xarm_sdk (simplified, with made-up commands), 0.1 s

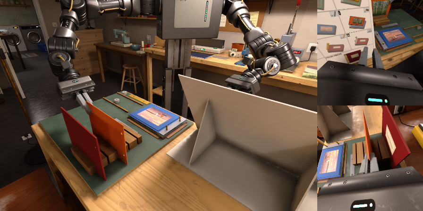R 635 -522 128, 66 48 -57, 59 -81 1, 4. L 665 -68 135, 20 -86 -48, -98 -14 -15, 15. Base. Camera 1156 -391 413, -86 17 -48, 19 98 0
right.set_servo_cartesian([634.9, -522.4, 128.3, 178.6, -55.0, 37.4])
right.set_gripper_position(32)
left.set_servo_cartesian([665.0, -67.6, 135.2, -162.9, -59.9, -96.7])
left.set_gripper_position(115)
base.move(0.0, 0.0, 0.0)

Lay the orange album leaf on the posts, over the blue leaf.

right.set_servo_cartesian([635.1, -522.6, 132.0, 178.5, -55.0, 37.4])
right.set_gripper_position(0)
